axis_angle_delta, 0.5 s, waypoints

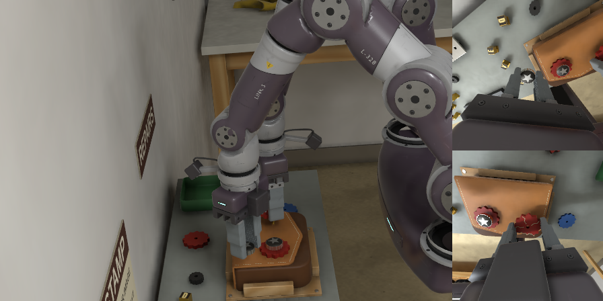R 350 -109 99, 0 0 -100, 27 -96 0, 52. L 396 59 126, 0 0 -100, -62 -79 0, 29. Base. Camera 333 1141 857, 7 -89 -45, -100 -3 -9

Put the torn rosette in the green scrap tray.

right position: 5.7 -8.6 3.0; rotation: 0.31 0.57 -0.76 0.6; gripper: 4.6
left position: 0.0 0.0 0.0; gripper: 1.9
base: 0.0 0.0 0.0
